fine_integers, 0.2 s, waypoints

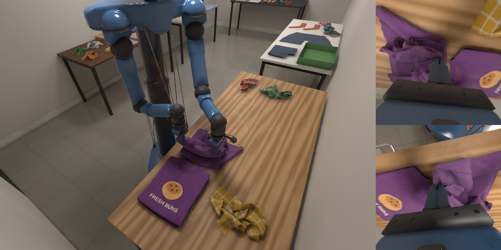R 398 -70 938, 6 3 -100, -47 88 0, 5. L 578 52 942, 0 0 -100, 43 -90 0, 2. Base. Camera 1116 -395 1798, -65 33 -68, 49 87 -4
39763,-6993,93784,-7444,29882,288,510,57839,5229,94207,-30587,-6991,-36,228,0,0,0

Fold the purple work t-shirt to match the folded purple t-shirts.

39672,-6796,93846,-7447,29878,239,698,57745,5437,94257,-30617,-7013,-48,0,1608,-3058,7
